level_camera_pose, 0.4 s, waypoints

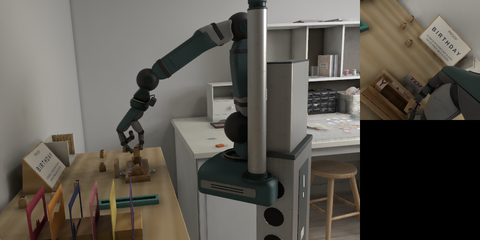R -166 298 1063, 25 97 5, -96 25 -13, 8, tips 15 30 124, 16 62 125, 7 45 64. Base. Camera 1204, -1 19 98, 100 4 0
R458575516525597505404525487008t500500500i500500500m500500500 B500500500

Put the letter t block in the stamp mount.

R458578516524597505404524488000t500504499i501496499
